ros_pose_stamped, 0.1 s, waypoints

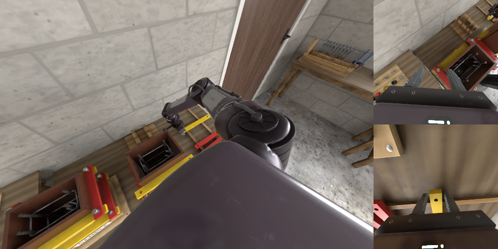R 468 -438 16, -6 -27 -96, 97 -25 0, 44. L 626 368 415, 25 -43 -87, -87 -50 0, 60. Base. Camera 104 -57 810, 38 -46 -80, -77 -64 0
right_pose: {position: {x: 0.4681, y: -0.4379, z: 0.0163}, orientation: {x: 0.783, y: 0.606, z: -0.108, w: 0.086}}
right_gripper: {position: 0.0436}
left_pose: {position: {x: 0.6260, y: 0.3681, z: 0.4152}, orientation: {x: 0.837, y: -0.483, z: 0.221, w: 0.128}}
left_gripper: {position: 0.0604}
base: {forward: 0.0000, left: 0.0000, turn_left: 0.000}

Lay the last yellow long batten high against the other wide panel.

right_pose: {position: {x: 0.4678, y: -0.4384, z: 0.0160}, orientation: {x: 0.783, y: 0.607, z: -0.105, w: 0.085}}
right_gripper: {position: 0.0056}
left_pose: {position: {x: 0.6261, y: 0.3687, z: 0.4146}, orientation: {x: 0.837, y: -0.483, z: 0.221, w: 0.128}}
base: {forward: -0.0001, left: -0.0002, turn_left: 0.000}
